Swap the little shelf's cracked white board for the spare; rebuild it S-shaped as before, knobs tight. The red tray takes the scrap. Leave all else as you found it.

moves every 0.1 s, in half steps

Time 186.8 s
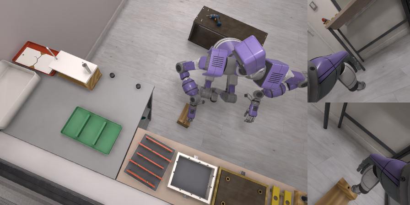C570 R597870348504600500476501403047t515516625i521579626m504578626r487579622e572797439 L708833337492594467523534591040t515481624i521426625m504426625r488425622e779755387

R460610492495540493500t500500499i500498500e571540494
R465610492496538495500t500499500i500499500
R472612494496532495500m500500501
R483604494497522497500
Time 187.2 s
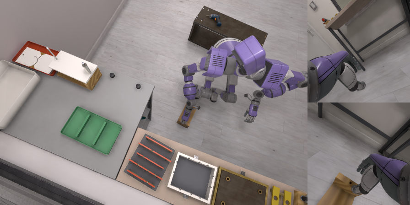C570 R591892347508600496454501411047t515516624i521578626m504577625r487579622e586805436 L708833337492594467523534591040t515481624i521426625m504426625r488425622e779755387

R491586495497512499500
R499562496
R502532499
hold
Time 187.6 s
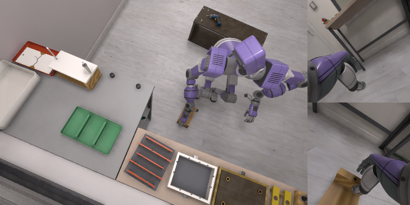C570 R591903346508600495451500413047t515516624i521578626m504577626r487579622e594809429 L708833337492594467523534591040t515481624i521426625m504426625r488425622e779755387

R500502500
hold
R500502500t500503500i500497500m500497500r500497500
R501516497504500500500t500506499i500496499m500497499r500496500
R503534497507500502500t501518497i500489498m500494498
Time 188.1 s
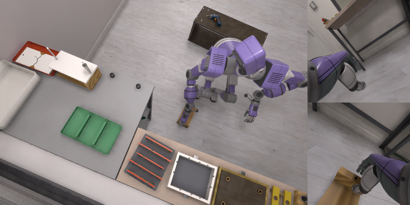C570 R591905346508600497451501413040t515519624i521575625m504574625r487576622e595810428 L708833337492594467523534591040t515481624i521426625m504426625r488425622e779755387

R504550494509500501500t500503499i500497499m500498499
R505554496509500501500t500497501i500501501m500501501
R504550494509500501500i500505501m500502501
R503542497507500502500t500499501i500499501m500498501r500496499
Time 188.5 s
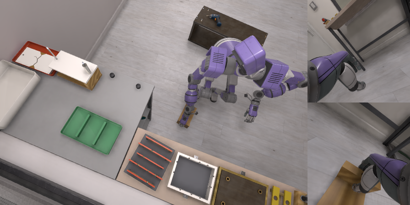C570 R592916345507600503451506413039t515520624i521574626m504574625r487575622e599812419 L708833337492594467523534591040t515481624i521426625m504426625r488425622e779755387

R502526499t500508500i500491500m500492500r500491499
R500512500t500513500i500487500m500488500r500487500
R500504500t500512500i500486500m500487500r500488500
R500502500t500505500i500498499m500495500r500493500
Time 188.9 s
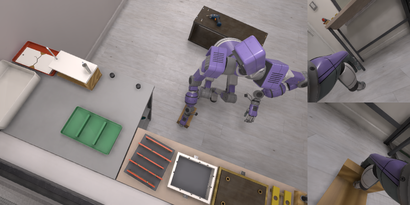C570 R592918345507600504451507413020t515528625i521563627m504564627r487563622e601813415 L708833337492594467523534591040t515481624i521426625m504426625r488425622e779755387

Rt501512496i499493497m501498498r500497499
R501504504t504532485i499483492m501494495r501495498
Rt507547472i499473487m501488493r501492497
Rr501492497
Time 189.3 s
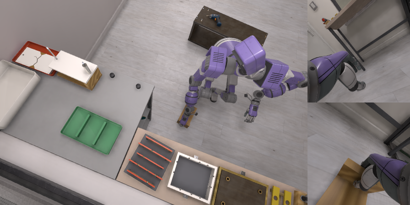C570 R592919345507600504451507413018t515530624i521563625m504563624r487563622e601813415 L708833337492594467523534591040t515481624i521426625m504426625r488425622e779755387

R499498498t506547473i499471487m500486494
R499490498t506546473
R499482498e482496515
R499472498e478494520
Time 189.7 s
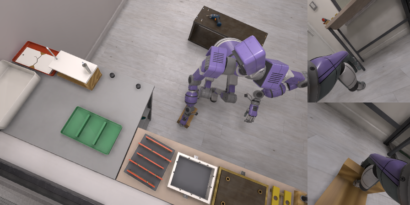C570 R592916345507600504451507413017t516530624i521563625m503563624r487562621e600813416 L708833337492594467523534591040t515481624i521426625m504426625r488425622e779755387

R499468496e478494521
R497460493e476492522
R497454488e473494519
R494450485502500499500
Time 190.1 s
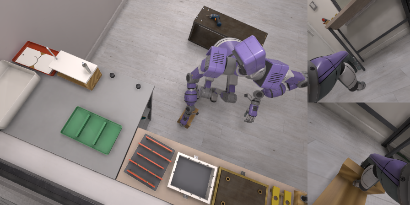C570 R591908343506600504451506413017t517530624i521563625m503562624r487561621e595811421 L707833337492594467523534591040t515481624i521426625m504426625r488425622e779755388

R494452485
R494456485t504548472m501489496r501496499
R497462488
R498476490
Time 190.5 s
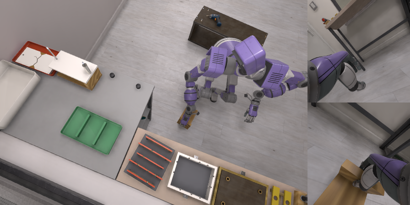C570 R590900341505600503451505413018t517529624i521562625m504562624r488560621e592810424 L707833337492594467523534591040t515481624i521426625m504426625r488425622e779755388

R499490496
hold
hold
R494506485
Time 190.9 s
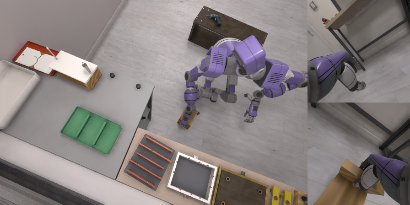C570 R590900341505600502451504413018t517529624i521562625m504562624r488561621e592810424 L707833337492594467523534591040t515481624i521426625m504426625r488425622e779755388

R486514471
R479514452
R474508446
R472500440
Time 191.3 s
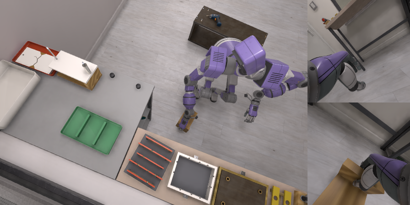C570 R586903333506600503451506413018t517530624i521563625m504562625r488561621e590811415 L708833337492594467523534591040t515481624i521426625m504426625r488425622e779755388

R471496438
R474494444
R478492455t503548471r500495498
R489494477
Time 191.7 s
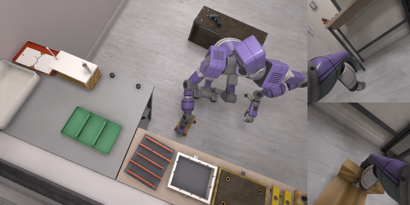C570 R580902321506600504451506413018t516530624i521563625m504562625r488561621e588811404 L708833337492594467523534591040t515481624i521426625m504426625r488425622e779755388

hold
hold
hold
R499478496499500498500 L495494483503498503500
R498454490497498497500e473492519 L492490462506494509500
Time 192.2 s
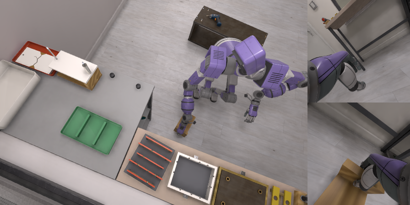C570 R580901320507600503451506413018t516530624i521563625m504562625r487561621e587811403 L707833336492594467522534592040t515481624i521426625m504426625r488425622e779755387

R495424483494498496500e460488529 L487482439510492515500
R496404480490496495500e457486532 L485478422514490518500
R500394478487496494500e459484531 L480474411516488519500
R506390476487496494500e461482526 L479472407517486521500
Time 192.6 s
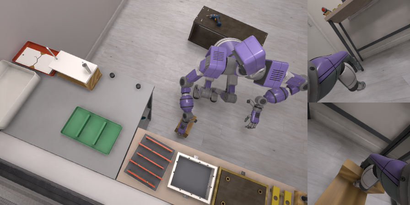C570 R579886317508600497453501412018t516530624i521563625m504562625r487561621e579808410 L704830324484595474514528595040t515481624i521426625m504426625r488425622e778757381

R513392473484494493500e467484519 L475468413518486525500
R520392475483494494500e474486517 L472464418518486525500
R528394474480494493500e482490514 L470458428518484525500
R533394474480494493500e487492510 L467454438518484525500
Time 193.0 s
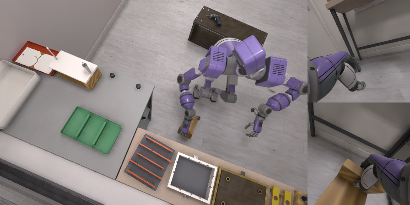C570 R583861310512598483456490411018t516530624i521563625m504563625r487562621e574805414 L697822305469594485498515599040t515481624i521426625m504426625r488425622e775763374

R537398475480494493500e491496504 L466450453518486525500
R542398475479494491500e496498500 L464444463519486527500
R543400472479492491500e498500494 L461440472519484527500
R544400474477492492500e501500491 L460438479518484525500
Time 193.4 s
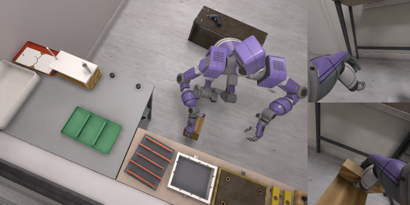C570 R591841305518594470459479411018t515530624i521562625m504563625r487562621e574805415 L689811297454588494487500599040t515481624i521426625m504426625r488425622e772767367

R544400474478494494500e503502486 L459440482518486525500
R544404474480494493500e505506481 L461442483518486525500
R543402472479492491500e506506476 L463440482518486525500
R543398472477492492500e508506471 L461438483518486525500
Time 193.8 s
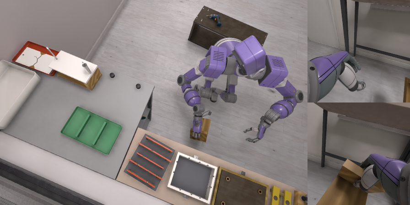C570 R600820299524587456463467413018t515530624i521562625m504563625r487562621e575806411 L681798294439580499478484596040t515481624i521426625m504426625r488425622e766772359

R542400475477494492500e509506468 L460438481518486525500
R544402474477494492500e511506461 L459440482518484525500
R544402474477494492500e513506456 L459440484518484525500
R544404474478494494500 L461442483518486523500
